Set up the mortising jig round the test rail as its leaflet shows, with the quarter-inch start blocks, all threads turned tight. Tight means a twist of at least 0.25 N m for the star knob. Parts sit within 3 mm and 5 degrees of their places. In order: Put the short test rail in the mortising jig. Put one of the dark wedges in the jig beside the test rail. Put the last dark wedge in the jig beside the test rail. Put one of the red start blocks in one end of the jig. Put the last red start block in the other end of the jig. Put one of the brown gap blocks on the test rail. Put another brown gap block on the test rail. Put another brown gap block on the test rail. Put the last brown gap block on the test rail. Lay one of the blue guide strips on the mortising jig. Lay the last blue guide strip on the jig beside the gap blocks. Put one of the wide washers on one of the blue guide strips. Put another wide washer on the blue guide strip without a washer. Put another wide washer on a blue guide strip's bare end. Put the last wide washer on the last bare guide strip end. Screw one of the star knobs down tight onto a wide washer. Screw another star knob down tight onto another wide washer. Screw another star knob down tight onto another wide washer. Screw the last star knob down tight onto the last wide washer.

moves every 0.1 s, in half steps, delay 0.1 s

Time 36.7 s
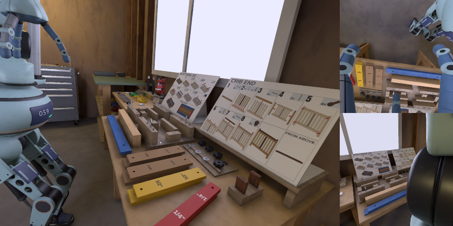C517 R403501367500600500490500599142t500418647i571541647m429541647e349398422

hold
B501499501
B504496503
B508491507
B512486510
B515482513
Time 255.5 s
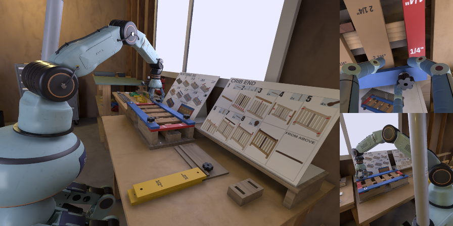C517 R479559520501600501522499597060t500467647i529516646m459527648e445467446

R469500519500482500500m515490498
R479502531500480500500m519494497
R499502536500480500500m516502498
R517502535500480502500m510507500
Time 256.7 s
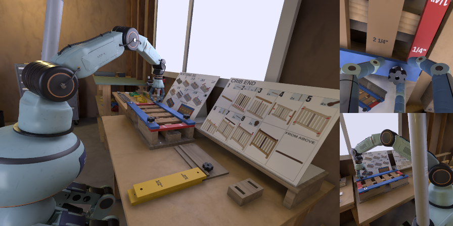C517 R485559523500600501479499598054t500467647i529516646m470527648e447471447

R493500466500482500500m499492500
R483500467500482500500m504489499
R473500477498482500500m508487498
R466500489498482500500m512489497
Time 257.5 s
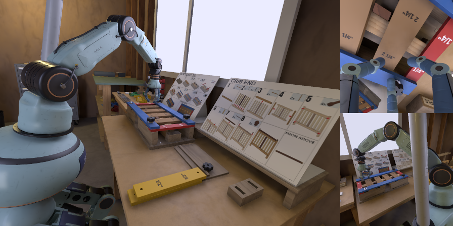C517 R477559517500600501455499589046t500467647i529516646m471503644e444464443

R517504535500480500500m498512503
R525506531500480500500m491514505
R533506519500482500500m485516507
R540508509500482500500m479514508
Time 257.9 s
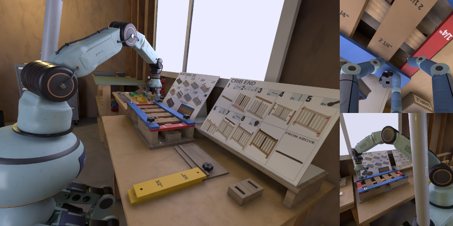C517 R480558524501600501443500582037t500467647i529516646m488509640e445470448

R540508495498482500500m475509507
R537506483498482500500m479502505
R527502475500482500500m487497502
R517500468500482500500m495495500
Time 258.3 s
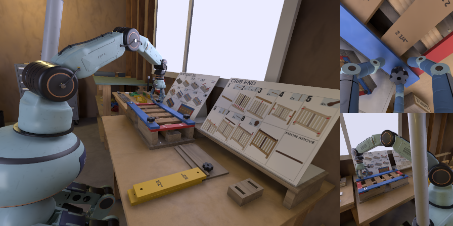C517 R487559523500600500431500573056t500467647i529516646m466527648e448474448

R507500466500482500500m501494499
R497500468500482500500m506494499
R485500472500482500500m511493499
R473500477498482500500m515494498
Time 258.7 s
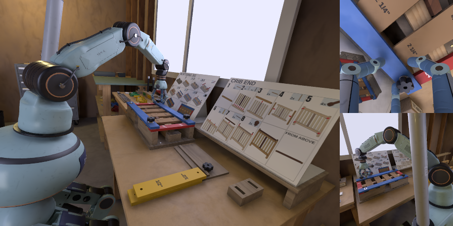C517 R489559516500600501422500563059t500467647i529516646m456521648e449468444

R464500495498482500500m520498498
R464502513500482502500m520503498
R474502515500486502500m515509499
Rm509514500
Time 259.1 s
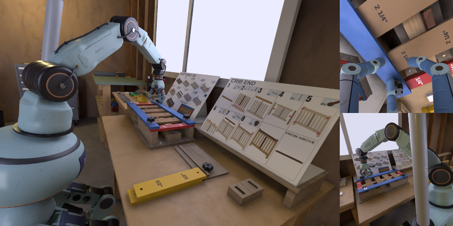C517 R484559514500600501415500553047t500467647i529516646m470502644e447464442

Rm504518502
R496506504498498500500m496514503
Rm493504502
R500498502m494501502
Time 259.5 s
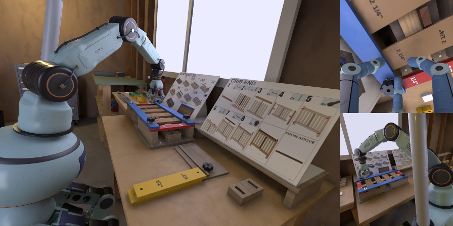C517 R482560515500600501414500550046t500467647i529516646m479518645e446465443

R500498516500492500500m493500502
R501500530500484500500m493500501
R507504536500482500500m491500502
R515504534500484500500m490500502
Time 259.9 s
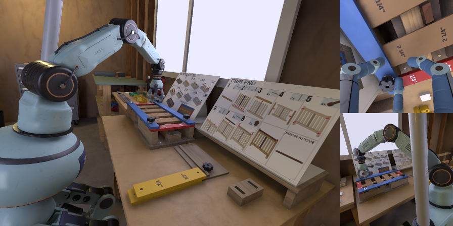C517 R482559518500600501410500545046t500467647i529516646m479519645e446467445

R525504527500484500500m487497502
R533502519500482500500m489495501
R538500509500482498500m490496501
R536500505500484498500m489493501
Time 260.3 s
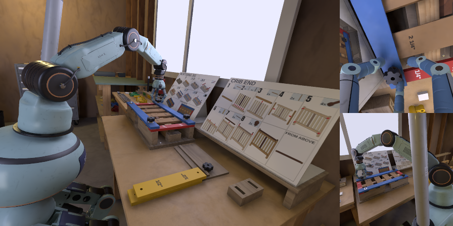C517 R486559524499600500405499532050t500467647i529516646m476524646e448475449

R510502514m489489501
R483502526t500506500i495498500
R479500519t500512500i490495500m499495499
R490500506500500500500t500512500i490495500m502501499
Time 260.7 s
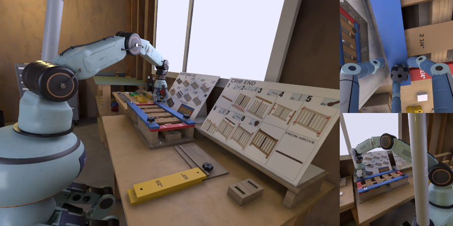C517 R488559527500600500403500524052t500469647i528516646m464518647e449478451

Rt500512500i490494500
Rt500503498i497498498m506498499
Rt500507496i491494495m512494497
R498502502t500511493i485491491m517491495
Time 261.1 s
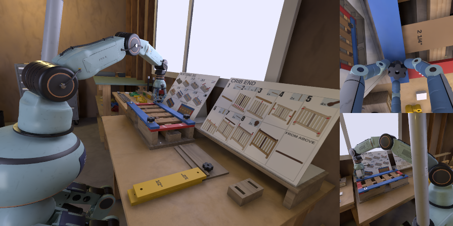C517 R487559527500600500403500524041t500477648i522513648m467518646e448479452

Rt500513494m514492495
R498500502502508500500t500515494i483490492m511494496
R498498502502546500500m510494497
R498498502500586500500m509494497
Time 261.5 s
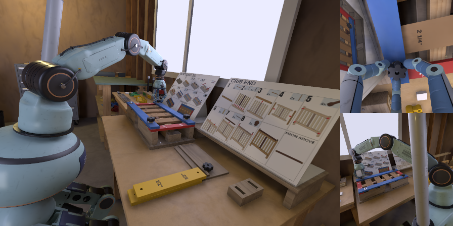C517 R487560527500600500404500526033t500477646i522512646m477514644e448478452

R498500502500606500500i481493492
R498500502500610500500t500514494i480495492m506491496
R498500502500612500500
R500500504502608500500t500512495i478500492m506489496
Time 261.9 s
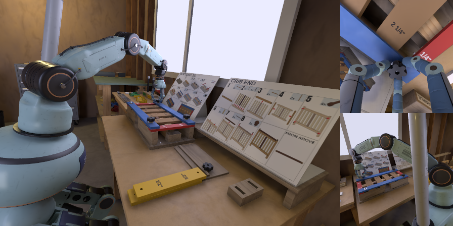C517 R486560527500600500445500584031t500479646i524506646m479515644e448478452

R500498506502608500500t500509496i478505493m506492497
R502498506500610500500i477507493m505491497
R502498506500610500500i476507492m505490497
R502498506502602500500i475508492m504488497
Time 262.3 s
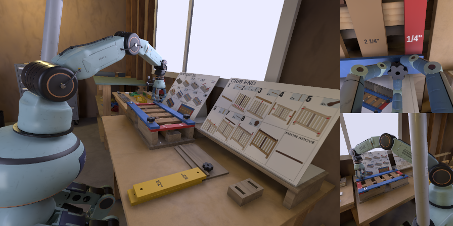C517 R486560527500600500523500597029t500481645i524503645m481515644e448478452

R502498506502566498500
R504500506502528498500t501510496m502485496
R502500504t501512495m500485497
R502500504500506500500
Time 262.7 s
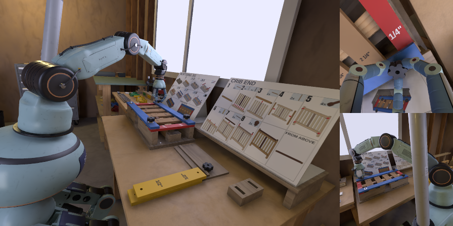C517 R486560527500600500565499576028t500479646i521508646m482515644e448478452

Rt501512495m499484497
hold
Rt501509496i485499494m502491497
Rt500503499i495501499m500496499
Rt500499500i501501500m499501500
